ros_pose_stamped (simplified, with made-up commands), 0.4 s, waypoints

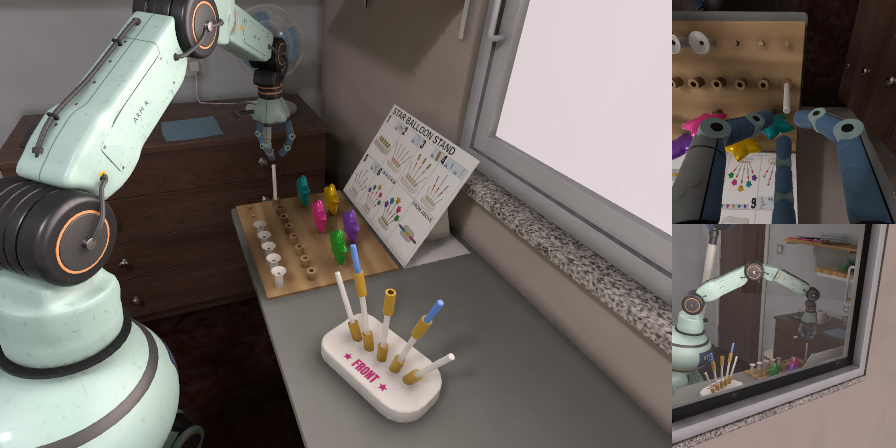R 576 228 178, -1 -1 -100, 87 50 -1, 25, tips 0 -21 146, 17 10 146, -18 10 146. Base. Camera -148 -546 652, 66 51 -56, 62 -78 3
pose: {position: {x: 0.5757, y: 0.2278, z: 0.1781}, orientation: {x: 0.501, y: 0.865, z: -0.008, w: 0.001}}
gripper: {position: 0.0249}
thumb: {thumb_x: 0.0000, thumb_y: -0.0205, thumb_z: 0.1462}
index: {index_x: 0.0173, index_y: 0.0103, index_z: 0.1465}
middle: {middle_x: -0.0181, middle_y: 0.0100, middle_z: 0.1462}
base: {forward: 0.0000, left: 0.0000, turn_left: 0.000}

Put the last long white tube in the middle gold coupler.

pose: {position: {x: 0.5779, y: 0.2327, z: 0.0857}, orientation: {x: 0.505, y: 0.863, z: 0.001, w: -0.001}}
gripper: {position: 0.0252}
thumb: {thumb_x: 0.0000, thumb_y: -0.0211, thumb_z: 0.1463}
index: {index_x: 0.0174, index_y: 0.0104, index_z: 0.1464}
middle: {middle_x: -0.0182, middle_y: 0.0100, middle_z: 0.1462}
base: {forward: -0.0001, left: 0.0000, turn_left: 0.000}
